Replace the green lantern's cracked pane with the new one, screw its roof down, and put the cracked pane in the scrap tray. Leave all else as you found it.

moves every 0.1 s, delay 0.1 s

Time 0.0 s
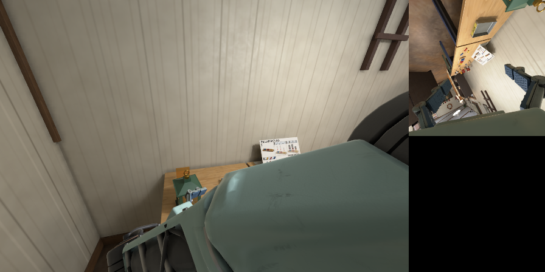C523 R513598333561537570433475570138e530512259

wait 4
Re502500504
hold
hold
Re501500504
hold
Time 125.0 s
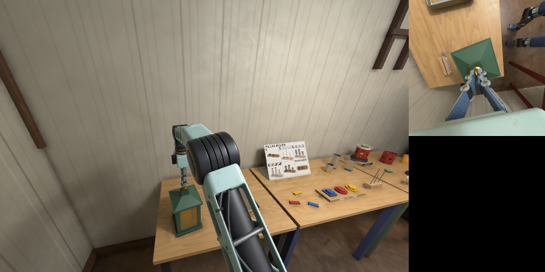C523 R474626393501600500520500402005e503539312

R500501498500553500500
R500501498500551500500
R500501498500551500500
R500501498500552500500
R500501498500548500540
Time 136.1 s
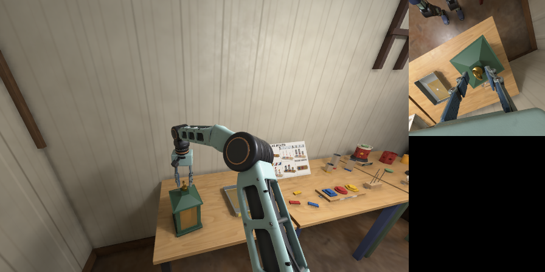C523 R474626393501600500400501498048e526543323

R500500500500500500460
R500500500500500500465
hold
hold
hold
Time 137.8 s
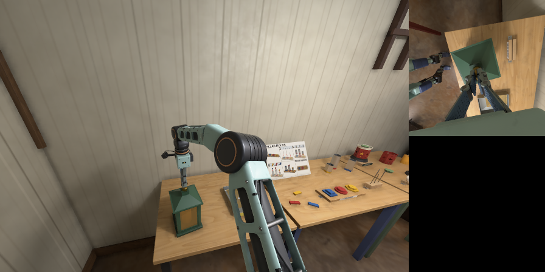C523 R474626393500600500479500598005e520541320

R503500498499556499500
R503500498499556499500
R503500497499557499500
R502500497499557500500
R502500497499555500500
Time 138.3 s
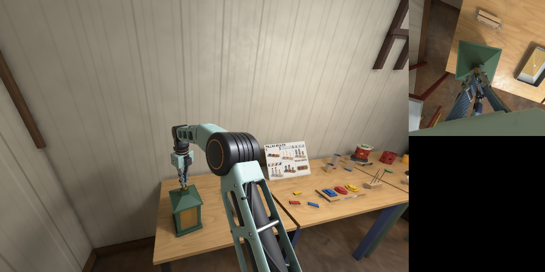C523 R474626393500600500567500574005e514539316

R501500497499556499500
R501500497499556499500
R501500497499556500500
R500500497499557500500
R500500497499556500500
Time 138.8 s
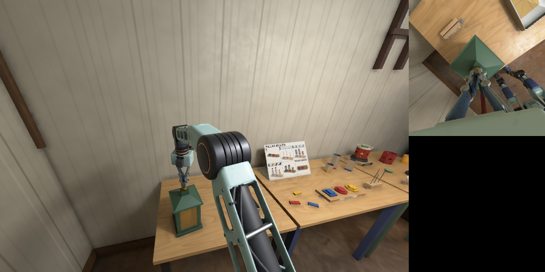C523 R475626393500600500595500470005e509538314

R500500497499555500500
R499500496500556500500
R499500497500557500500
R499500497499557500500
R499500498499556500500
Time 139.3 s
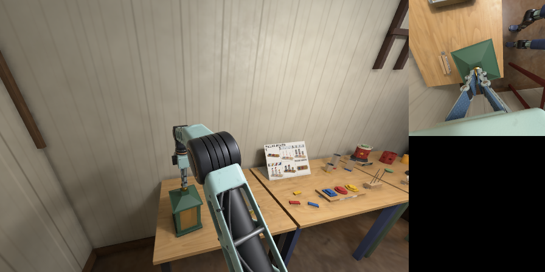C523 R475626393500600500522500402005e503539312

R498501498500556500500
R498501498500556500500
R499501499499555500500
R499501499499551500540
R499501500500530499540
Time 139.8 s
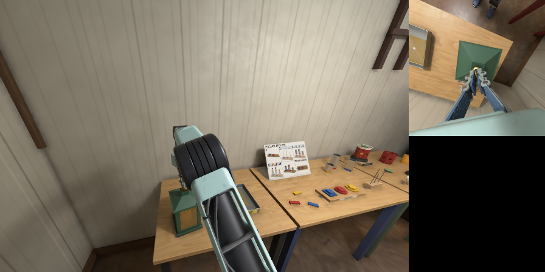C523 R475626393500600500426500433005e497540310

R499500500500505499540
R500500500500477500532
R501500500500455500500
R501500500500447500500
R500499500500446500500
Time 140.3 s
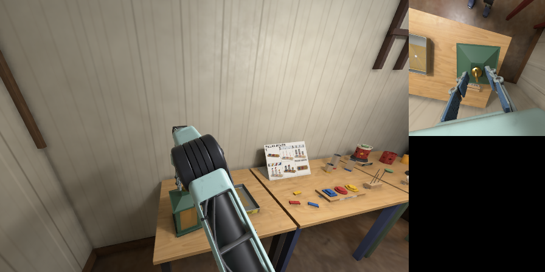C523 R474627393501600500432500426048e497540310

R500499500500445500500
R500500500500444500500
R500500500500445500500
R500500500499445500500
R500500500499445500500
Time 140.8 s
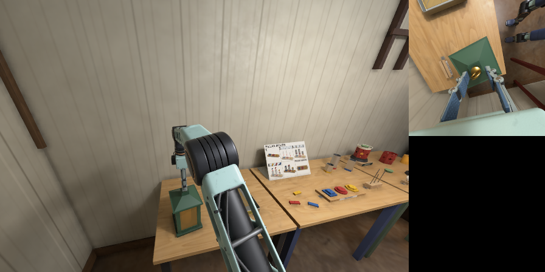C523 R474627393501600500528500404048e503539312

R500500501500446501500
R500500500500446501500
R501500500500446500500
R500500500500445500500
R500500500500445500500
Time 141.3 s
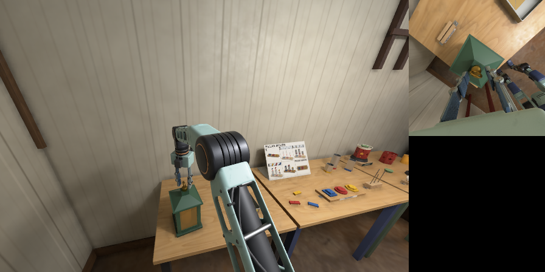C523 R474627393501600500597499476048e509538314

R500500500500445500500
R500500500500446500500
R500500500500446500500
R500500500500446500500
R500500500500446500500
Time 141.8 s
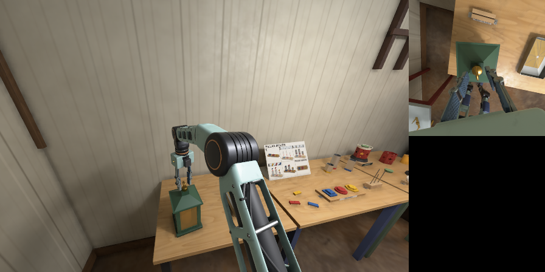C523 R474627393500600500576500565048e514539317

R500500500500446500500
R500500500500446500500
R500500500500446500500
R500500500500446500500
R500500500500446500500
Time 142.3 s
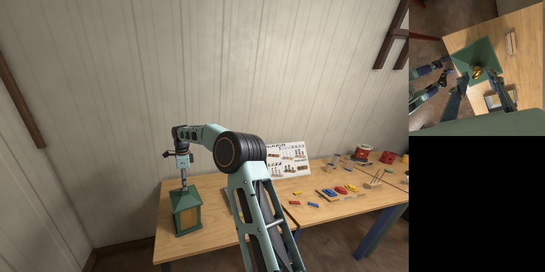C523 R474627393500600500473500596048e519540319

R500500500500445500500
R500500500500445500500
R501500500500445500500
R500500500500449500500
R500500500500468500500
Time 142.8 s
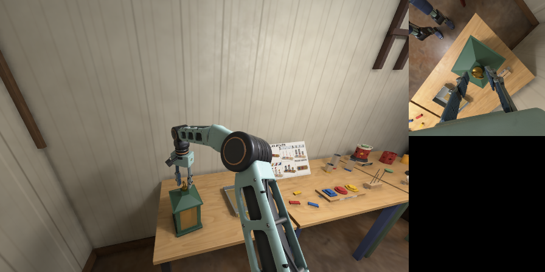C523 R475627393501600500403501526048e525543323

R500500500500489500500
hold
R500500500500500500460
R500500500500500500460
R500500500500500500460e503502502
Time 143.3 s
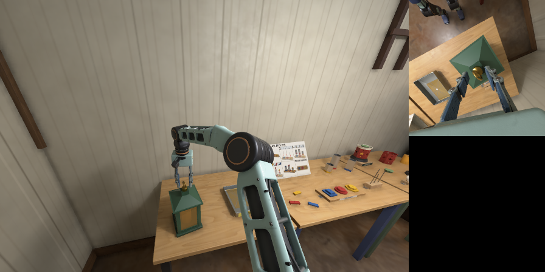C523 R474627393501600500400501497046e526543323

R500500500500500500463
hold
hold
hold
hold
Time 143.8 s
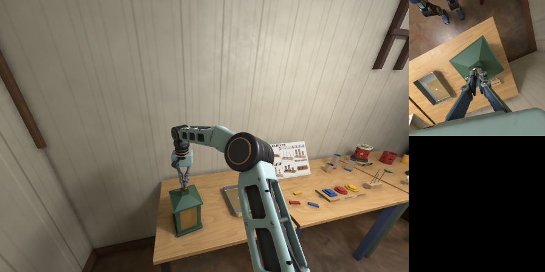C523 R474627393500600499400500497005e527544324

hold
hold
R501499501500524500500
R501500501500547500500
R501500501500554500500
R502500501500555500500
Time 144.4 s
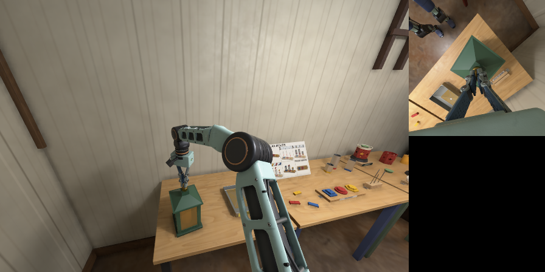C523 R474627393500600499405500531005e525543323

R502500500500556499500
R502500500500556499500
R503500500500555499500
R503500499500557499500
R503500499500557499500
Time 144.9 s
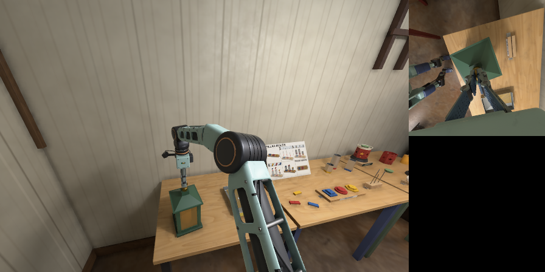C523 R474627393500600500487500599005e520541320

R503500498499557499500
R503500498499556499500
R503500498499555499500
R503500497499556499500
R502500497499556499500
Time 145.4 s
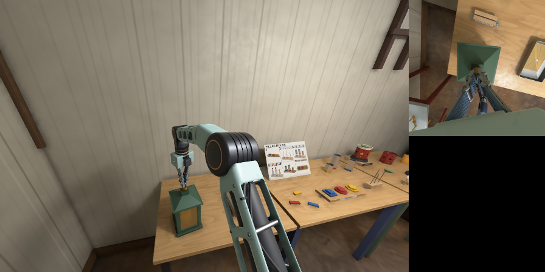C523 R474627393500600500580500560005e514539317

R502500497499556500500
R501500497499555500500
R501500497499555499500
R500500496499556499500
R500500496499555500500
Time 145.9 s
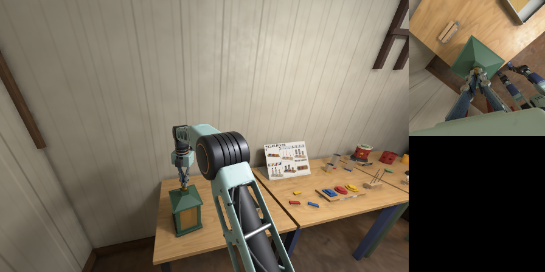C523 R475627394500600500592500460005e509539314

R499500496500555500500
R499500496499556500500
R499500497499556500500
R498500497499556500500
R498500497500556500500
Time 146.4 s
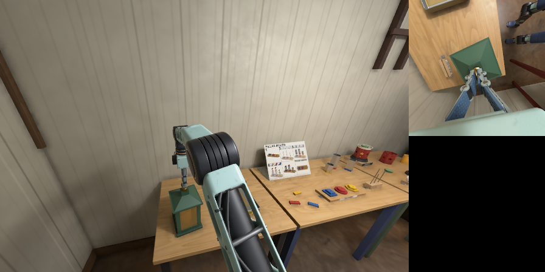C523 R475627393500600500511500401005e503539312

R498500498500555500500
R498501498500556500500
R498501499500555500500
R498501499500551500540
R499501500500529500540
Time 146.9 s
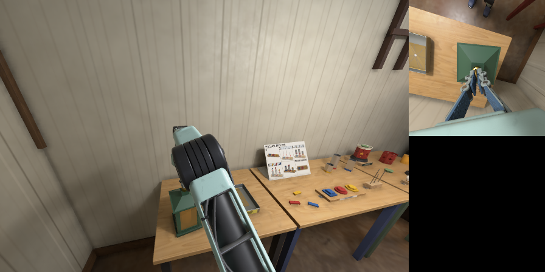C523 R475627393500600500420500440005e497540310

R499501500499505500540
R500500500500479500533
R501499501500459500500
R501499500500450500500
R500500500500449500500
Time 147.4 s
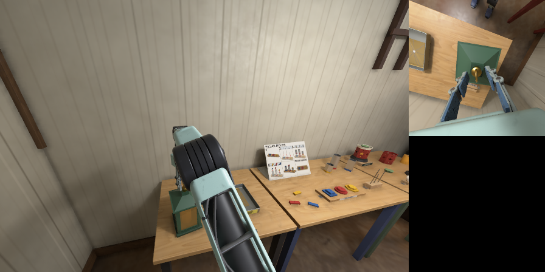C523 R474627393500600499437500422048e497540310

R500500500500449500500
R500499500500449500500
R500500500500450500500
R500500500500450500500
R500500500500450501500
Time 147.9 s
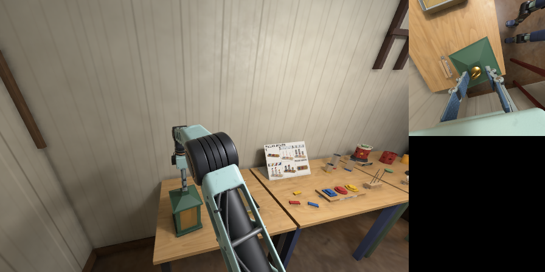C523 R474627393501600500529499404048e502539312

R500500500500450501500
R500500500500450500500
R500500500500450500500
R500500500500450500500
R500500501500454500500
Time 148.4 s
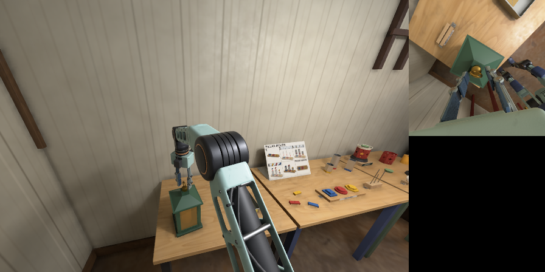C523 R474627393500600500595499469048e508538314

R500499500500471500500
R500500500500490500500
hold
R500500500500501500460
R500500500500501500460
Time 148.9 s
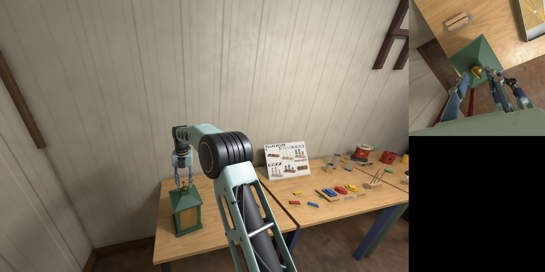C523 R474627393501600500600500504048e510539315

R500500500500500500460
R500500500500500500460
hold
hold
hold
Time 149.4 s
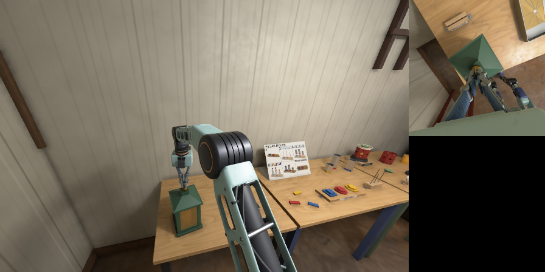C523 R474627393500600500600500504005e510539315

hold
hold
hold
R501500500500514500500
R501500500500528500500
R501500500500533500500
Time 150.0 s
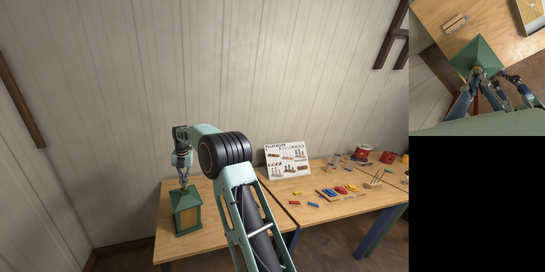C523 R474627393500600500599500489005e510538315

R501500500500533500500
R501500500500527500500
R501500500500522500500
R502500500500519500500
R502500500500519500500
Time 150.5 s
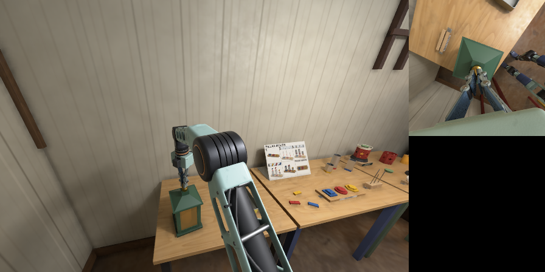C523 R474627393500600500583500444005e507538313

R502500500499519500500
R502500500499519500500
R502500500500518499500
R502500499500519499500
R502500499500520500500
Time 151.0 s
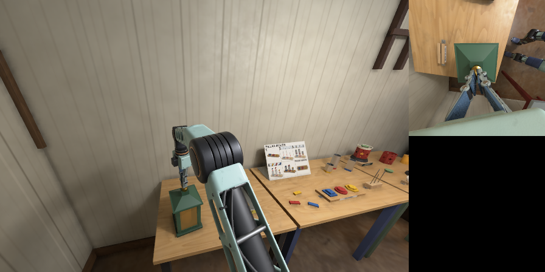C523 R474627393500600500559500419005e505539313

R502500499500519500500
R502500499500515500500
R500500500500500500500
hold
hold
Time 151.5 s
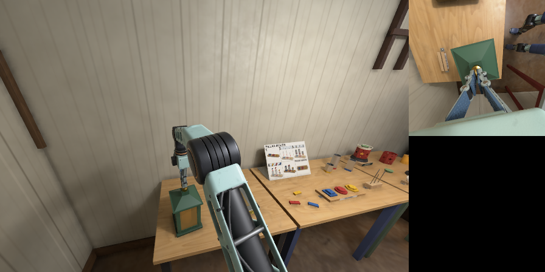C523 R474627393500600500541500409005e504539312

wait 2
R501500499500499500540
R501500499500499500540
R501500499500499500540
R499499500500499500535
hold
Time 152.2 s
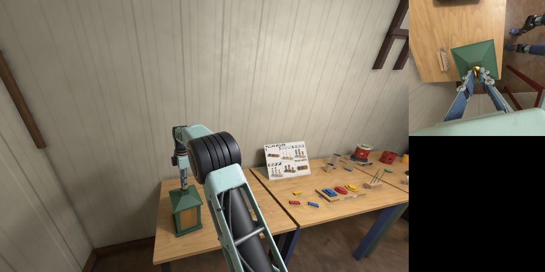C523 R474627393500600500541500409025e504539312

R500500500500500500500
hold
hold
R500499501
R499493501
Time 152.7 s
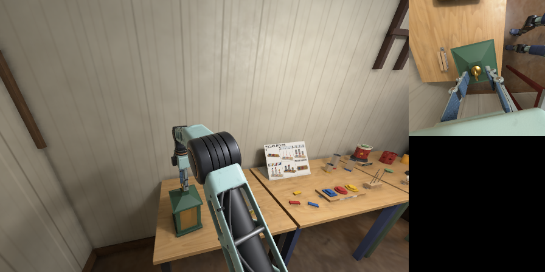C523 R474627393500600500541500409047e504539312

R500484500501500500500
R500472499504500502500
R500463498508500504540
R501464498516500507540
R501469498524500510540
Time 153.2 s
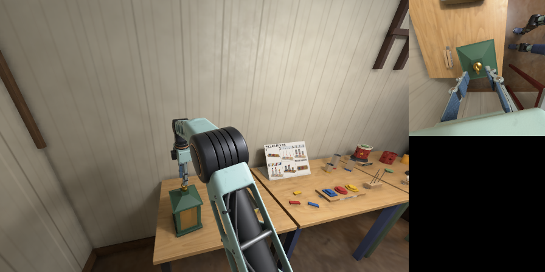C523 R474616393497600506541507409048e506533307

R502471496527500512535
R502472496528500513500
R502474497527500512500
R501476496524500511500
R501485495516500507500
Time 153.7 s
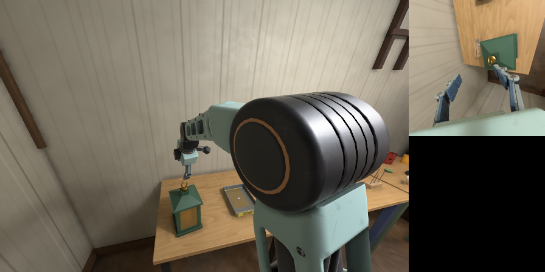C523 R475600392477582552534557425090e522515277

R502495496508500503500
R501500499503500501500
hold
hold
hold
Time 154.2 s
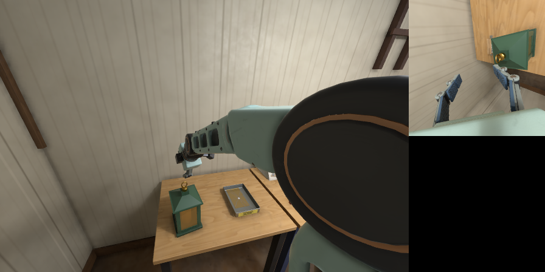C523 R475596390471571565530571436090e527513269

hold
hold
hold
hold
hold
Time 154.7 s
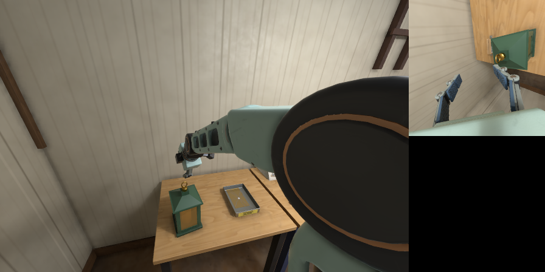C523 R475596390471571565530571436090e527513269

hold
hold
hold
hold
hold
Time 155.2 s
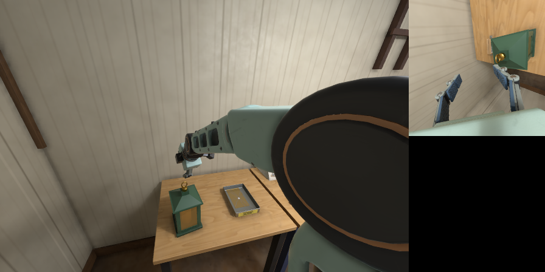C523 R475596390471571565530571436090e526513269

done
